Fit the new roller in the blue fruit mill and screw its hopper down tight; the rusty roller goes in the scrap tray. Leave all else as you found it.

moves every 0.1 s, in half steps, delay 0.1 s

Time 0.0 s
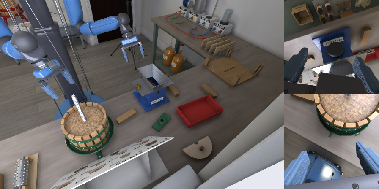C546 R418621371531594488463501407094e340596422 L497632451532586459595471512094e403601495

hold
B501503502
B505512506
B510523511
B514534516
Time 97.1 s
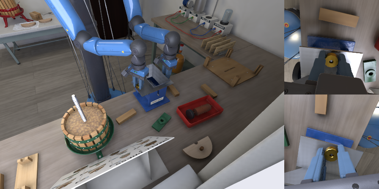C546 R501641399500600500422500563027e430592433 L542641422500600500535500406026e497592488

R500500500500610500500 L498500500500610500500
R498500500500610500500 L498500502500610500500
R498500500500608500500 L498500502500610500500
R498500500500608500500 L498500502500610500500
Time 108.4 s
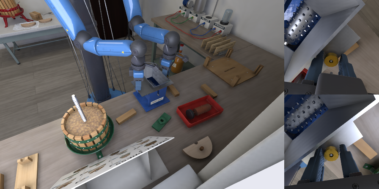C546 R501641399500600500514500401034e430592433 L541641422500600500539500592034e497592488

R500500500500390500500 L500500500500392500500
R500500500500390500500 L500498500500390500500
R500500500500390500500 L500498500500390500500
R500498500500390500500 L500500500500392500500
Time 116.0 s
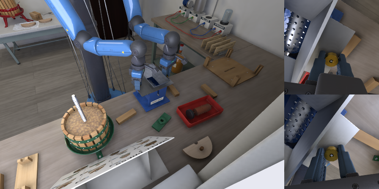C546 R501642399500600500479500402027e430592433 L541642422500600500568500573027e497592488

hold
hold
R498498500500476500500 L500498500500476500500
R498498500500436500500 L498498500500436500500
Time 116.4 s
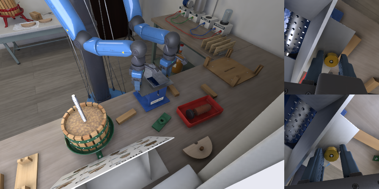C546 R501642399500600500479500402034e430592433 L542642422500600500568500573034e497592488

R500500500500410500500 L498500502500408500500
R500500502500402500500 L500500502500400500500
R500500502500400500500 L502500500500400500500
R500500500500398500500 L500498500500400500500
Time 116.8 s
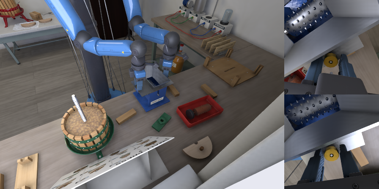C546 R501642399500600500538500408034e430592433 L541642422500600500514500599034e497592488

R500500500500398500500 L500498500500400500500
R500500500500400500500 L500500500500400500500
R500500500500400500500 L500500500500398500500
R500498500500400500500 L498500500500398500500
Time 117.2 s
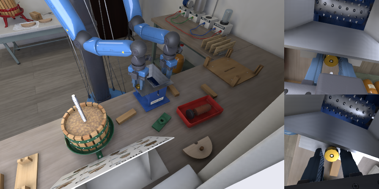C546 R501642399500600500592500460034e430592433 L542642422500600500442500581034e497592488

R500498500500400500500 L498500500500400500500
R498500500500398500500 L500500500500400500500
R498500500500398500500 L500498500500400500500
R500500500500400500500 L500498500500400502500
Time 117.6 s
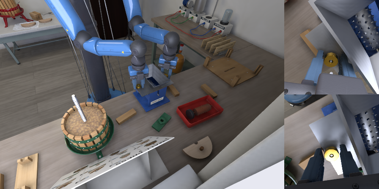C546 R501642399500600500593500536034e429592433 L541642422501600500402501517034e497592488

R500500500500400500500 L500500500500398502500
R500500500500400500500 L500500502500398500500
R500498500500422500500 L500498500500422500500
R500498500500462500500 L498500500500464500500
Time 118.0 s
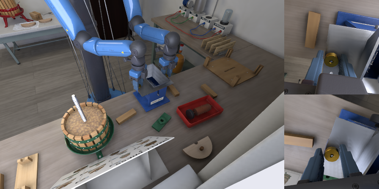C546 R501642399500600500543500590034e429592433 L542642422500600500417500444034e497592488

hold
hold
R500500502500502500466 L500498500500500500466
hold
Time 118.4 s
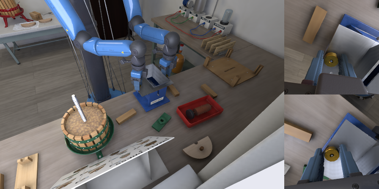C546 R501642399500600500527500596034e429592433 L541642422500600500427500431034e497592488

hold
hold
hold
hold
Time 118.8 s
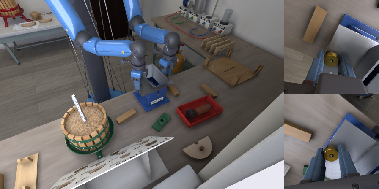C546 R501642399500600500528500596027e429592433 L541642422500600500428500431027e497592488

hold
hold
R498500500500522500500 L500500500500524500500
R498500500500562500500 L500500500500564500500
R498500500500592500500 L500500500500592500500
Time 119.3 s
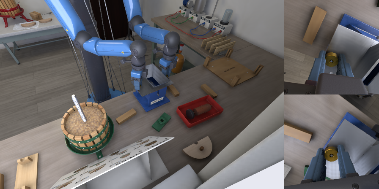C546 R501642399500600500534500594027e429592433 L541642422500600500423500437027e497592488

R498500500500600500500 L500500500500600500500
R498500500500600500500 L500500500500600500500
R498500500500600500500 L500500500500600500500
R498500500500602500500 L500500500500600500500
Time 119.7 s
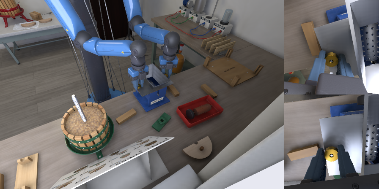C546 R501642399500600500588500548027e429592433 L541642422500600500400500504027e497592488

R498500500500602500500 L500500500500600500500
R498500500500600500500 L500500500500602500500
R498500500500600500500 L498500500500602500500
R498500500500600500500 L498500500500600500500
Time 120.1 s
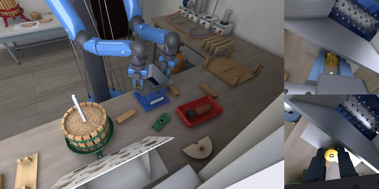C546 R501642399500600500596500473027e429592433 L542642422500600500431500572027e497592488

R498500500500602500500 L498500500500600500500
R500500500502602500500 L498500500500602500500
R500500500502602500500 L498500500500602500500
R500500500500602500500 L500500500500602500500
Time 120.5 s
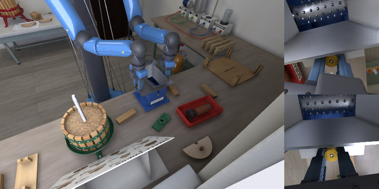C546 R501642399500600500552500414027e430592433 L541642422500600500499500600026e497592488

R500500500500604500500 L500500500500604500500
R500500500500582500500 L500500500500582500500
R500500500500540500500 L500500500500540500500
L500500500500512500500
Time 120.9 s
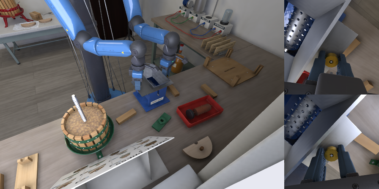C546 R501642399500600500485500401027e429592433 L541642422500600500564500577027e497592488

hold
hold
R500498500500504500511 L500500500500504500511
hold
hold
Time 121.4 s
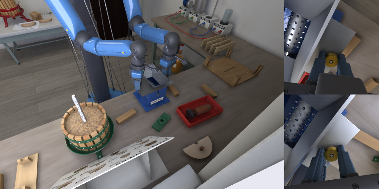C546 R501642399500600500480500402027e430592433 L541642422500600500567500574026e497592488

R500500500500502500500
hold
hold
R500486500 L500486500
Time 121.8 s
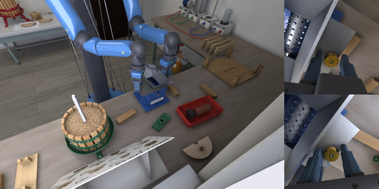C546 R501642399500600500480500402038e430592433 L541642422500600500568500573037e497592488

R498464500 L500464500
R494444503498496498500 L501444506498496498500
R490432505497488494500 L501432514493488495500
R477440512493474487506 L505440526487474489506
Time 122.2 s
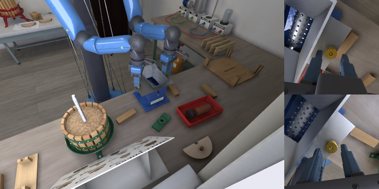C546 R501633399501600499482500402038e430592433 L542633423501600498566500575037e497592488

R464462518484460478500 L508462541480458482500
R450476523475444471512 L512476557470444479512
R439476529468434465500 L514476571459434478500
R435474531460432466508 L514474575452432479512
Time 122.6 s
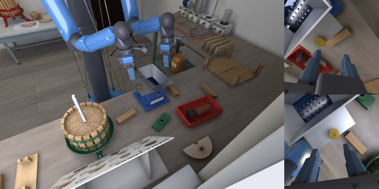C546 R492625403522597489515486402050e416598439 L544625433518597483537510592049e491597499

R437476529454434469500 L514474573448434483500
R444478526457442474503 L515476563453444489504
R456480521462456482500 L513482549459456492500
R469486513470470487500 L510488535467468495500
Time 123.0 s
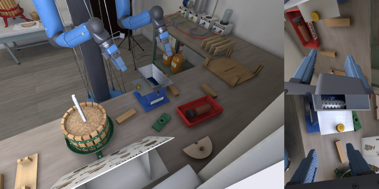C546 R479619410550584477549451428058e386601453 L547619448541583462496543590059e475601521

R481492508479480490500 L507492523478480498500
R488496503487488495500 L505496513488490499500
L503498506496496498500
R500502500500500500503
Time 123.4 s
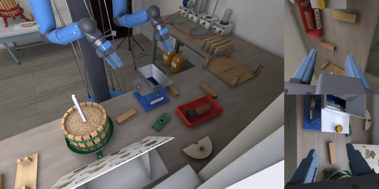C546 R475617411558577473555439443058e373598460 L548617453547577456485556582059e466601529

hold
hold
hold
hold
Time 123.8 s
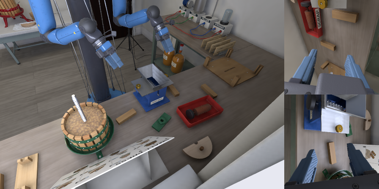C546 R475617411558577473554439443061e373598460 L548617452548576456485556582059e466601529

L500500500
hold
hold
hold
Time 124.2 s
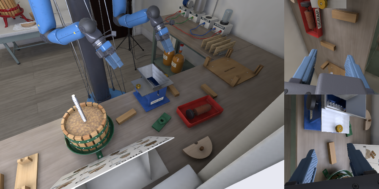C546 R475617411558577473554439443061e373598460 L548617452547576456485556582059e466601529

hold
hold
hold
hold
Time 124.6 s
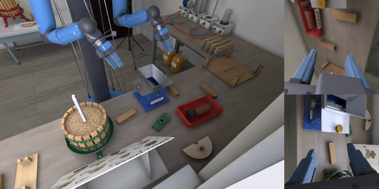C546 R475617411558577473554439443061e373598460 L548617452547576456485556582059e466601529

done
